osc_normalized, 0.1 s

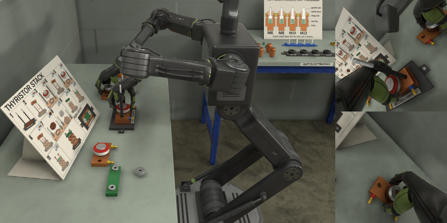R 519 -209 15, 0 -9 -100, 100 -2 0, 51, tips 15 14 124, 24 81 125, 6 80 125, -10 40 66, -21 39 60. L 432 3 58, 0 18 -98, -100 -1 0, 55, tips 15 -10 125, 24 -79 126, 5 -81 126, -10 -43 56, -22 -42 51. Base. Camera 290 1220 755, -3 -86 -51, -100 3 2

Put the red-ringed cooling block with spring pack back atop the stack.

[0.000, 0.000, 0.000, 0.000, 0.000, 0.000, 0.26, 0.003, 0.066, -0.012, -0.005, -0.042, -0.005, 0.000, -0.025, -0.006, 0.000, 0.000, 0.000, -0.001, 0.000, -0.010, -0.002, -0.002, 0.004, 0.000, 0.000, 0.000, -0.50, -0.001, -0.013, 0.003, 0.000, 0.006, 0.000, 0.003, 0.013, 0.003, 0.000, 0.002, 0.012, 0.000, 0.000, 0.000, 0.000, 0.000, 0.000]
